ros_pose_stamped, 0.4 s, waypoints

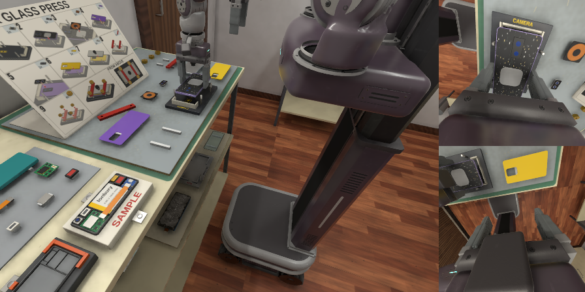R 314 -157 1057, 0 0 -100, 0 -100 0, 94. L 407 6 912, -1 1 -100, 100 0 -1, 72. Base. Camera 141 636 1253, 18 -71 -68, -95 -30 6
right_pose: {position: {x: 0.3137, y: -0.1569, z: 1.0571}, orientation: {x: -1.000, y: 0.000, z: 0.001, w: 0.000}}
right_gripper: {position: 0.0940}
left_pose: {position: {x: 0.4072, y: 0.0060, z: 0.9125}, orientation: {x: -0.706, y: -0.709, z: 0.002, w: 0.006}}
left_gripper: {position: 0.0716}
base: {forward: 0.0000, left: 0.0000, turn_left: 0.000}

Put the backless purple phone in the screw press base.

right_pose: {position: {x: 0.3137, y: -0.1571, z: 1.0570}, orientation: {x: -1.000, y: 0.000, z: 0.000, w: 0.000}}
left_pose: {position: {x: 0.4122, y: 0.0077, z: 0.8836}, orientation: {x: -0.705, y: -0.709, z: 0.002, w: 0.005}}
left_gripper: {position: 0.0613}
base: {forward: -0.0002, left: -0.0001, turn_left: 0.000}
